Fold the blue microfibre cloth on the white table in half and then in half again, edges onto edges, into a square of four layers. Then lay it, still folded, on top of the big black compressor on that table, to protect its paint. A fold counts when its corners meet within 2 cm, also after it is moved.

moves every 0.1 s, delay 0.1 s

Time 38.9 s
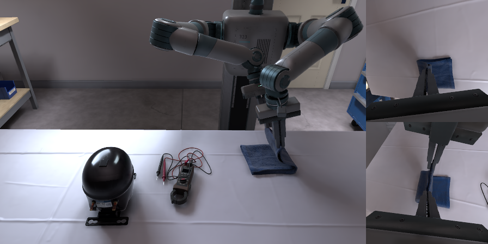C534 R576656466528583451404526489003e473579505 L578657439527596501404527496005e623568487

R461545500500498494500 L462545500500500493500e449565499
R470540500 L471540500
R480532500 L480532501
R489520501500500499500 L490520501
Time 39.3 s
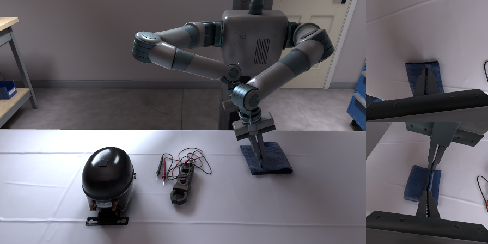C534 R564668466533581452406531488003e462589511 L567669439533594502406533496005e611582486

R495510501 L496510501
R499503501
hold
hold
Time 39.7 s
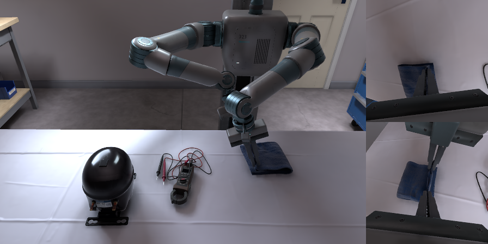C534 R561674466534581452406532488003e459594512 L564675439534594501406534496005e607587487

L501499501
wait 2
R502499501 L502499501
R503499501 L504499501
hold
R503499501
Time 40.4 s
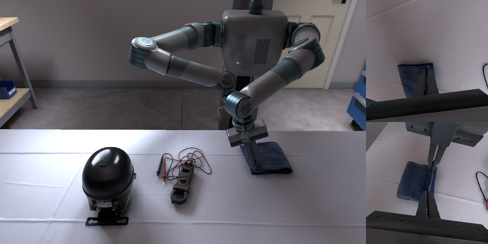C534 R561674466534581452406532488003e459594512 L564675439534594501406534496005e607587487

L502499501500500499500
hold
hold
hold
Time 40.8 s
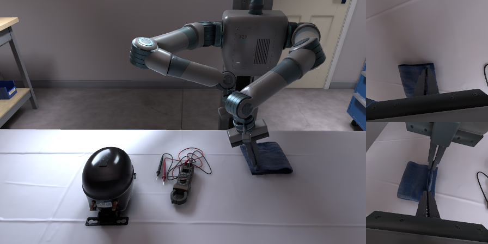C534 R562674466534581452406532488003e459594512 L564675439534594502406534496005e607587487

R506490502e506489497 L507490502
R513480502500500501500 L514480502500500501500
R525467503500500502500 L526466502499500502500
R536459503500501504500 L538458503500500504500
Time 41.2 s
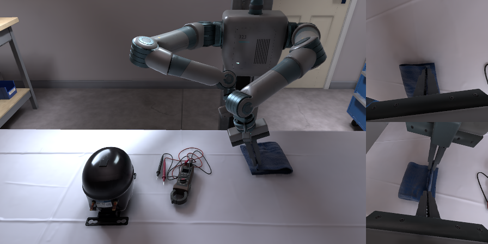C534 R563672466534581452406532488003e461592511 L565673439534594501406534496005e609586487

R544455503500501506500e552460476 L547454504500500506500
R549454503500502507500e561455476 L554454504500500507500
R551457504500502508500e566453479 L556456504500500508500
R551460504500502508500 L555460504500500508500
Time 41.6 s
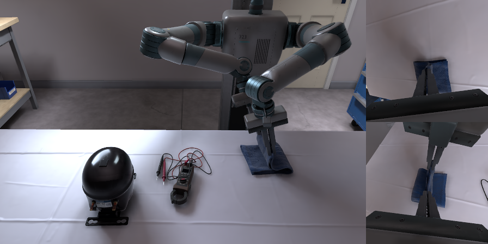C534 R575659466529583452404527489003e474580504 L578660439529596500404529496005e627572485

R543468504500502507500 L547467504500500507500
R533476503500501506500 L535476503500500505500
R513488503500501503500 L514488502
R492500501499500500500 L493500501501500500500
